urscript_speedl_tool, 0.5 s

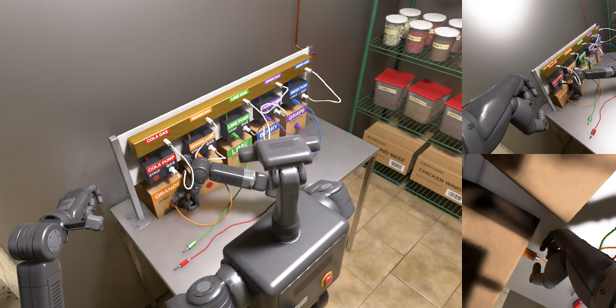R -286 1052 936, -78 51 -36, 39 84 37, 16, tips 17 25 106, 17 69 108, 6 44 67, -10 42 58, -22 41 53. L -362 647 572, 19 88 43, 15 41 -90, 18, tips 17 -24 106, 17 -70 108, 6 -44 74, -10 -40 66, -21 -39 60. Base. Camera 1103, -4 64 77, 100 6 0

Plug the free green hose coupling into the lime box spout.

speedl(in_tool([-0.090, -0.010, -0.058, 0.00, 0.00, 0.00]), a=5) # right
rq_move(205) # right
set_thumb([0.000, 0.000, 0.000]) # right
set_index([0.000, -0.005, 0.000]) # right
set_middle([0.000, 0.002, 0.008]) # right
set_ring([0.000, -0.002, 0.009]) # right
set_little([0.001, -0.003, 0.009]) # right
speedl(in_tool([0.001, 0.000, 0.000, 0.00, 0.00, 0.00]), a=5) # left
rq_move(207) # left
set_thumb([0.000, 0.000, 0.000]) # left
set_index([0.000, 0.000, 0.000]) # left
set_middle([0.000, 0.000, 0.000]) # left
set_ring([0.000, 0.000, 0.000]) # left
set_little([0.000, 0.000, 0.000]) # left
set_base([0.000, 0.000, 0.000])
